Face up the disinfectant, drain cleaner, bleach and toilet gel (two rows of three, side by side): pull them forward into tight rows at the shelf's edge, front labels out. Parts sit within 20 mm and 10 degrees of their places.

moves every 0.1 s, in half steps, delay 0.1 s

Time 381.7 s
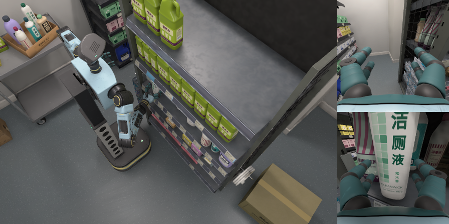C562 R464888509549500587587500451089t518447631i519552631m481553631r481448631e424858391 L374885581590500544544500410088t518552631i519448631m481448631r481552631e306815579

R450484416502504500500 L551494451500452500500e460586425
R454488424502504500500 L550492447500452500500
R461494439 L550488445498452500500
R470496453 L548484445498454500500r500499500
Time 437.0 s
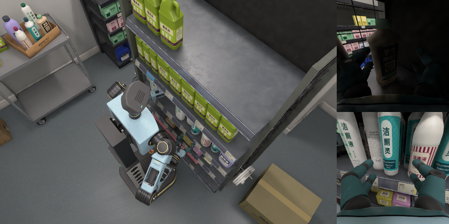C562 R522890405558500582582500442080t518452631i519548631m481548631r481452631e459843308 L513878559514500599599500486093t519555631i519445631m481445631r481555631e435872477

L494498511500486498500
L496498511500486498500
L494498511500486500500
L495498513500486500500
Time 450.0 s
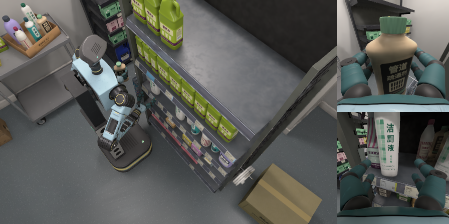C562 R451888491552500586586499448089t518447631i519553631m481553631r481447631e399845384 L396878550512500599599500488079t519548631i519453631m481453631r481547631e317862505

B500509500
hold
hold
hold
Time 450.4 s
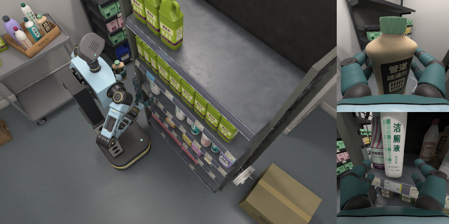C562 R449888494552500586586500448089t518447631i519553631m481553631r481447631e395845388 L394878553512500599599500488079t519548631i519453631m481453631r481547631e314862509

hold
hold
hold
hold
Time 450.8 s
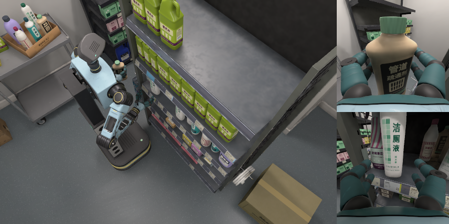C562 R449888494551500586586500449089t518447631i519553631m481553631r481447631e395845388 L394878553512500599599500488079t519548631i519453631m481453631r481547631e314862509

R505500503
R508500509
hold
hold
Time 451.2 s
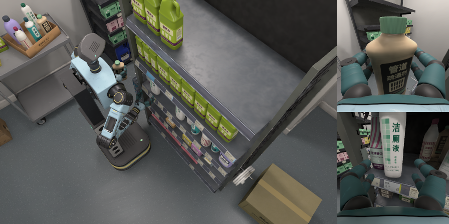C562 R449888494551500586586500449089t518447631i519553631m481553631r481447631e396845388 L394878553512500599599500488079t519548631i519453631m481453631r481547631e314862509

hold
hold
R513500516500496500500
R525500532500492500500
R542500553500488500500
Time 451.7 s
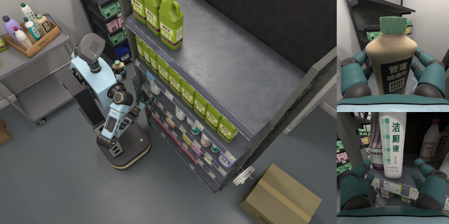C562 R450888495551500586586500449089t518447631i519553631m481553631r481447631e396846389 L394878553512500599599500488079t519548631i519453631m481453631r481547631e314862509

R551498567500484502500
R555498577500484502500
R551498579500484500500
R542500573498486500500
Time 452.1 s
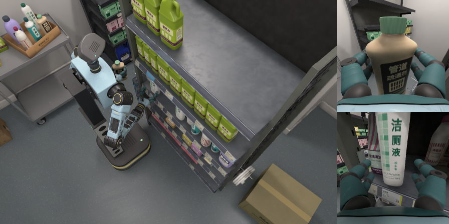C562 R457888505545500590590500455089t518447631i519553631m481553631r481447631e406855392 L394878553512500599599500488079t519548631i519453631m481453631r481547631e314862509

R533498563498486500500
R525500550
R518498539500492500500
R511500524
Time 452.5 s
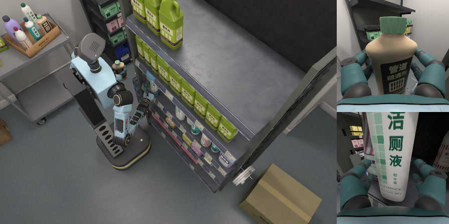C562 R463887515538500593593500462089t518447631i519553631m481553631r481447631e416862397 L394878553512500599599500488079t519548631i519453631m481453631r481547631e314862509

R505498513
hold
Rt500506500i500494500m500495500r500505500
Rt500512500i500488500m500489500r500511500
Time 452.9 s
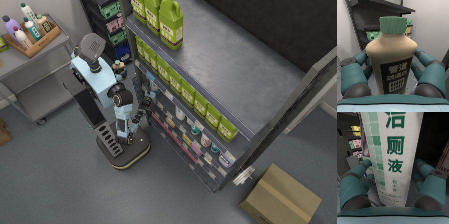C562 R464887519536500593593500464089t518447631i519553631m481553631r481447631e419864399 L394878553512500599599500488079t519548631i519453631m481453631r481547631e314862509

Rt500512500i500488500m500489500r500511500
Rt500512500i500488500m500489500r500511500
Rt500499500i500488500m500489500r500511500
Rt500498500i500497500m500489500r500506500
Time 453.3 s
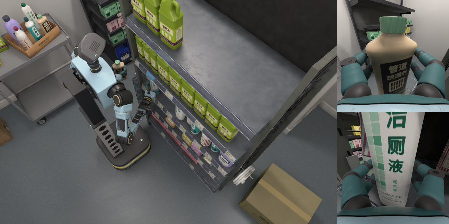C562 R464887519536500593593500464067t518458631i519541631m481543631r481457631e419864399 L394878553512500599599500488079t519548631i519453631m481453631r481547631e314862509

Rt500509499i500487499m500488499r500512499
Rt500521497i500473495m500474495r500527495
Rt500528495i500462490m500463490r500540490
R498494498
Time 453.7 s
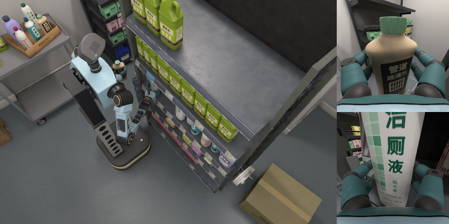C562 R464887519536500593593500464063t518459631i519538631m481538631r481459631e419864399 L394878553512500599599500488079t519548631i519453631m481453631r481547631e314862509

R498490498i500465490
Rm500466491r500539490
Ri500467491m500467491
hold
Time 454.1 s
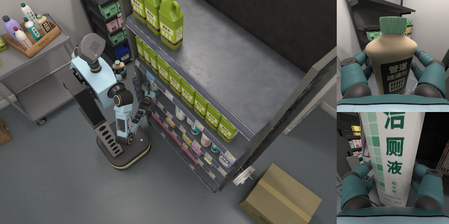C562 R464887519536500593593500464060t518459631i519535630m481536630r481459631e419864399 L394878553512500599599500488079t519548631i519453631m481453631r481547631e314862509

hold
hold
hold
Re511498496
R498496500e525496493
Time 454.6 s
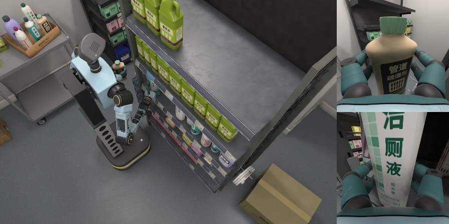C562 R464886519536500593593500464057t518460631i519534630m481534630r481460631e419864399 L394878553512500599599500488079t519548631i519453631m481453631r481547631e314862509

Rm500470493r500537490e536494488
Re544492487
Re552490487
Re561488487
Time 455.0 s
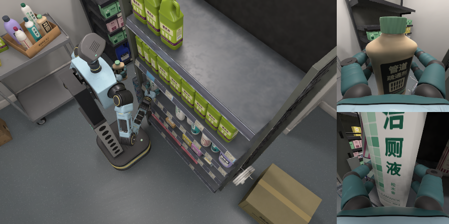C562 R464886519536499593593500464057t518460631i519533630m481534630r481460631e423863398 L394878553512500599599500488079t519548631i519453631m481453631r481547631e314862509

Re571486489
R500498500e582482493
Re579480496
R502498498
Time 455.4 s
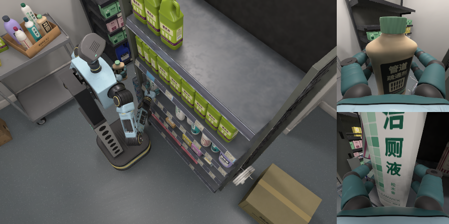C562 R464886519536499593593500464057t518460631i519533630m481534630r481460631e434861396 L394878553512500599599500488079t519548631i519453631m481453631r481547631e314862509

R500500498498498500500
hold
hold
hold
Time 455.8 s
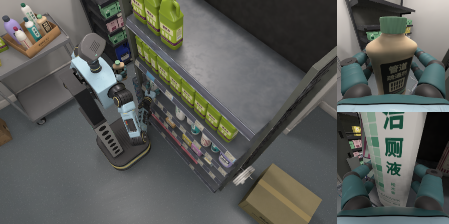C562 R464886519536500593593500464057t518460631i519533630m481534630r481460631e441859396 L394878553512500599599500488079t519548631i519453631m481453631r481547631e314861509

R514498499500502500500
R535498501500504500500
R560498506500508500500
R583496516500510500500
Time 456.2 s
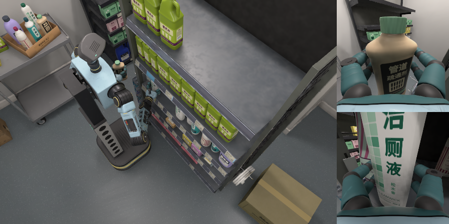C562 R467886519536500593593500464057t518460631i519533630m481534630r481460631e442859396 L394878553512500599599500488079t519548631i519453631m481453631r481547631e314861509

R603496532500512500500
R612498550498512500500
R618498566498514500500
R615496574498514500500
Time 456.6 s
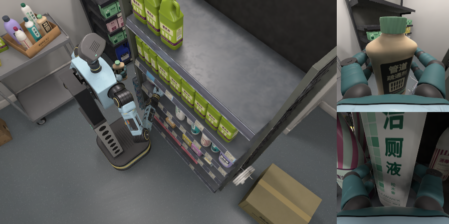C562 R484886525542500591591500458057t518460631i519533630m481534630r481460631e445862402 L394878553512500599599500488079t519548631i519453631m481453631r481547631e314861509

R615496580500514500500
R611496583500514500500
R607496582498514500500
R598496580498514500500
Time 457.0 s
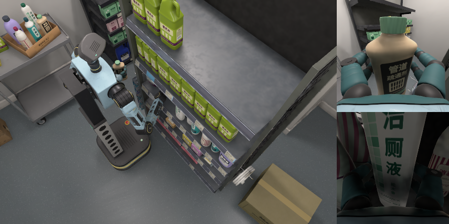C562 R503886538549499587587500451057t518460631i519533630m481534630r481460631e449868418 L394878553512500599599500488079t519548631i519453631m481453631r481547631e314861509

R584496569498512500500
R569498559498510500500
R554498544498508500500
R540498535
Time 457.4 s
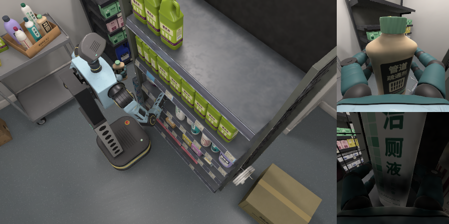C562 R517886549554500584584500446057t518460631i519533630m481534630r481460631e454869433 L394878553512500599599500488079t519548631i519453631m481453631r481547631e314861509

R524504519500504502500
R512508510t500519497i500477495m500477496r500529494
R502508502500502500500t500507499i500492499m500492499r500510499
Rt500499500i500501500m500501500r500499500
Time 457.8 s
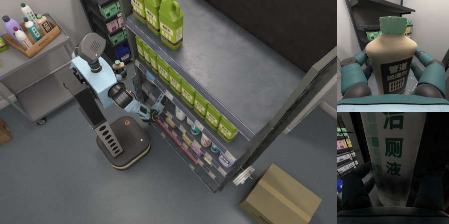C562 R521887552556500583583500444057t518460631i519534630m481534630r481460631e457867440 L394878553512500599599500488079t519548631i519453631m481453631r481547631e314861509

Rt500497500i500503500m500503500r500497500
Rt500496500i500505500m500505500r500496500
Rt500487500i500518500m500518500r500487500
Rt500487500i500518500m500518500r500487499
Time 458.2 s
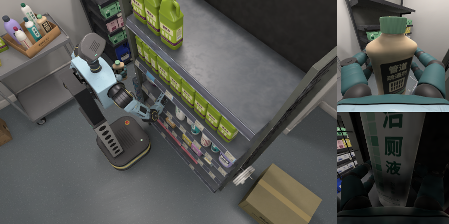C562 R521887552556500583583500444066t518456630i519538630m481538630r481455631e458867440 L394878553512500599599500488079t519548631i519453631m481453631r481547631e314861509

Rt500494501i500513501m500512501r500493500
Ri500504500m500504500r500500499
Rt500503500r500502500
Ri500499500m500499500r500502500
hold
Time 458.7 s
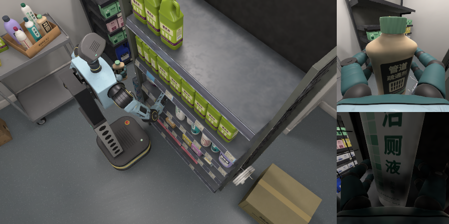C562 R521888552556500583583500444087t518448631i519552631m481552631r481448631e458867440 L394878553512500599599500488079t519548631i519453631m481453631r481547631e314861509

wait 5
R496498499
hold
hold
hold
R489498488
R476498472500502500500
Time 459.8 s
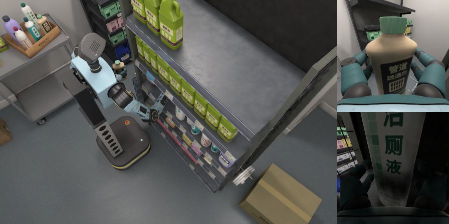C562 R521888552556500583583500444087t518448631i519552631m481552631r481448631e457867440 L394878553512500599599500488079t519548631i519453631m481453631r481547631e314861509

R459498451500506500500e448524454
R445498432500508500500e428530439
R437496411502512500500
R430496396502512500500
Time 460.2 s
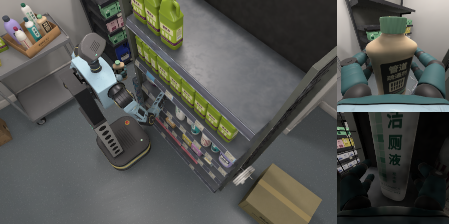C562 R516888546558501582582500442087t518448631i519552631m481552631r481448631e450871434 L394878553512500599599500488079t519548631i519453631m481453631r481547631e314861509

R429496384502514500500
R430496380502514498500
R433496375502516498500
R435496374502516498500
